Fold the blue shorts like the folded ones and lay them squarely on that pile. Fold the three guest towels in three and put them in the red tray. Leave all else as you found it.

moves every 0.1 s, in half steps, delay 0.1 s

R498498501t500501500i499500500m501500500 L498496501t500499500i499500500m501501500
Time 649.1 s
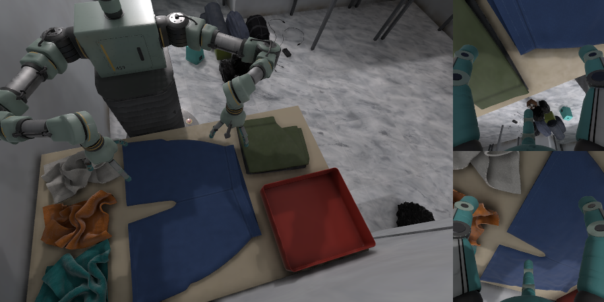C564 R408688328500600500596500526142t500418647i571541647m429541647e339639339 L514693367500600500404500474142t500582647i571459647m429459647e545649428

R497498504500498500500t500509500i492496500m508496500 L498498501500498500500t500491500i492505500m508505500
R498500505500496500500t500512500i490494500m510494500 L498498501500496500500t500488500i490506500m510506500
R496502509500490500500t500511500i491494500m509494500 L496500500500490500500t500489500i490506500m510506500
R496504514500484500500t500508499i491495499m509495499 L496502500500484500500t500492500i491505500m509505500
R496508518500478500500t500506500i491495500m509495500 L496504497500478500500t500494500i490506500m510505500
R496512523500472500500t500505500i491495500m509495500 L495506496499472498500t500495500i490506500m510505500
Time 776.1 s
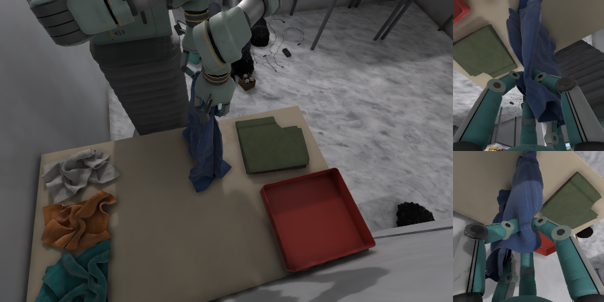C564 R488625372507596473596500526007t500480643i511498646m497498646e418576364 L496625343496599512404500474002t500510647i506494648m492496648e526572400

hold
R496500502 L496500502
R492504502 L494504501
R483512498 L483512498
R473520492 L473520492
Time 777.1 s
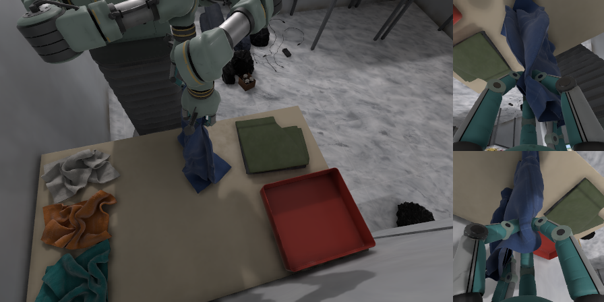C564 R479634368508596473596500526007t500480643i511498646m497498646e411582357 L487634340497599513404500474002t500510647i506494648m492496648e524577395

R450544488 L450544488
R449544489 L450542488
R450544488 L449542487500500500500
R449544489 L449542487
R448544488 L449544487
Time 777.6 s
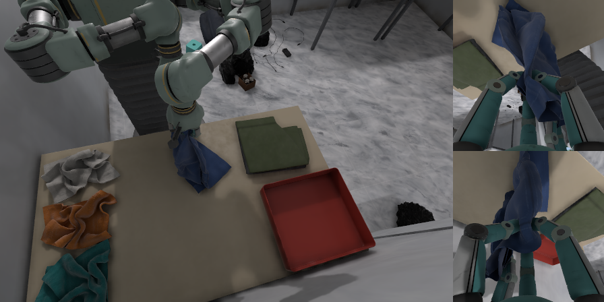C564 R469644365508596473596500527007t500480643i511498646m497498646e403589350 L477644336497599513404500473002t500510647i506494648m492496648e518583388

R449544489 L450544488
R449542489 L449542489500500500500
R450542491 L450542491
R447542490 L449542489
R448542492 L450542491
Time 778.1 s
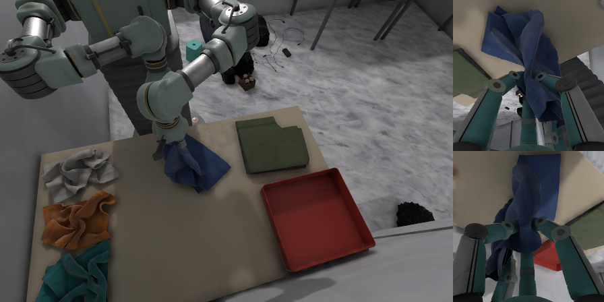C564 R458655362508596473596500527007t500480643i511498646m497498646e393596345 L466655333497599513404500473002t500510647i506494648m492496648e511590382

R448542492 L450542491
R449542494 L448540492
R451540493 L451540493
R456536494 L456534494
R464528497 L466528496
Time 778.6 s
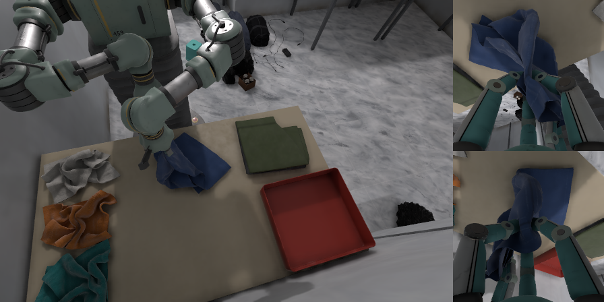C564 R447665360508596473596500526007t500480643i511498646m497498646e383604342 L455665331497599513404500473002t500510647i506494648m492496648e503597377

R474520498 L476518497
R484512500 L484510500
hold
hold
hold
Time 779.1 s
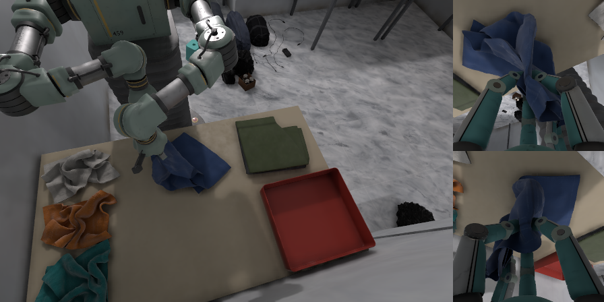C564 R442669359508596473596500527007t500480643i511498646m497498646e377607341 L450669330497599513404500473002t500510647i506494648m492496648e499600375

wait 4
R495498503 L496500502
R489502501 L491502500
R478506498 L481506499497500499500
R470510496 L470508496
R460514494 L460512494496500500500
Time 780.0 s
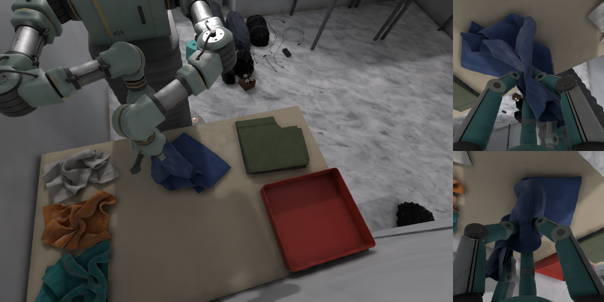C564 R440669359508596473596500526007t500480643i511498646m497498646e376608340 L448670330497599513404500473002t500510647i506494648m492496648e498601374

R451520493 L451518493495500498500
R445524491498500501500 L446522493495500498500
R445524491 L445524491495500498500
R445524491 L447526490495500498500
R446526493 L447526490493502499500
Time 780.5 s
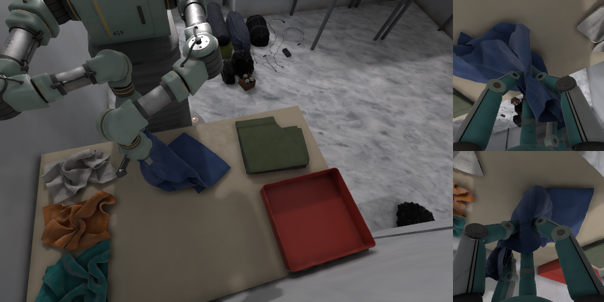C564 R429675356508596472596500527007t500480643i511498646m497498646e365611340 L437675327498600509404500473002t500510647i506494648m492496648e489604372

R448528492 L448528492
R450530491 L451528493495500498500
R451530493498500501500 L451528493495500498500
R451532493 L451530493495500498500
R451532493 L452532492496500500500
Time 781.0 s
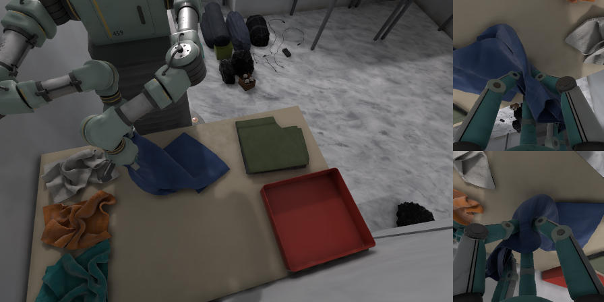C564 R417682354508596472596500527007t500480643i511498646m497498646e352616341 L425682325499600506404501474002t500510647i506494648m492496648e478609370

R451534493 L452532492496500500500
R451534495 L453534494496500500500
R453536494497500499500e444522519 L453534494495500498500
R454536495e444518519 L456536494
R458536493 L460536494496500500500
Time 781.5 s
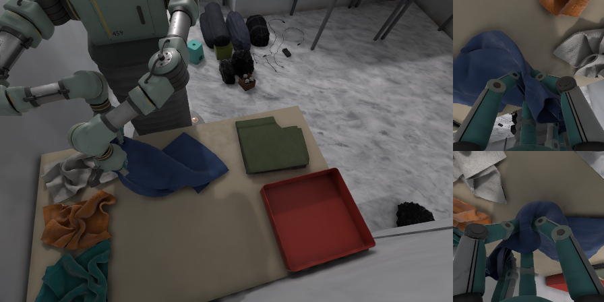C564 R406690351508595471596500527007t500480643i511498646m497498646e339621344 L414690323500600503404501473002t500510647i506494648m492496648e465615370

R463532495 L466532496496500500500
R470526496 L471526497
R478518498 L478516498
R487512500 L488510500
hold
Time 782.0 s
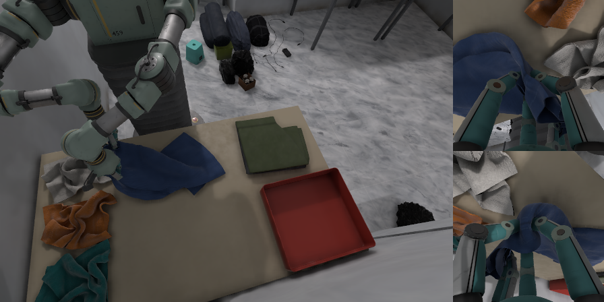C564 R399697350508595471596500527007t500480643i511498646m497498646e329624348 L407697321500600501404500474002t500510647i506494648m492496648e454621371

hold
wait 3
L500496504
hold
R502498504 L502500504499500498500
R505504504503502496500 L506504503500500496500
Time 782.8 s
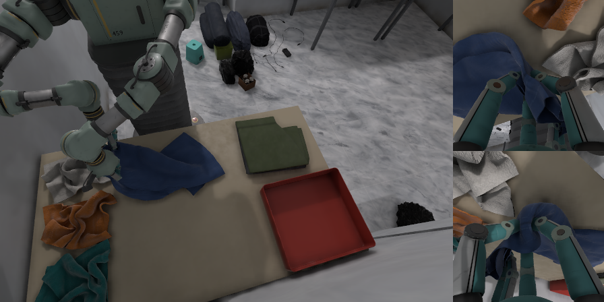C564 R398697350508595471596500527007t500480643i511498646m497498646e329625349 L406698321500600501404500474002t500510647i506494648m492496648e453622372

R506510503503502494500 L505508504499502494500e481528508
R508514502507502492500 L509510504500502491500e480554513
R511516503507500492500 L510512506501500493500e484560516
R513516502507500492500 L513508507
R509512504505500493500
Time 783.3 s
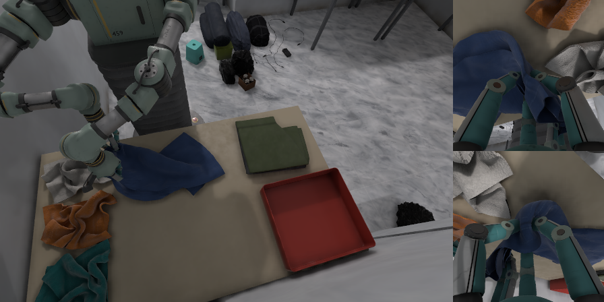C564 R400700350512596473596495526007t500480643i511498646m497498646e327628350 L407700321505600501403505474002t500510647i506494648m492496648e451629373

L506498503499500498500
R502500504
hold
hold
hold
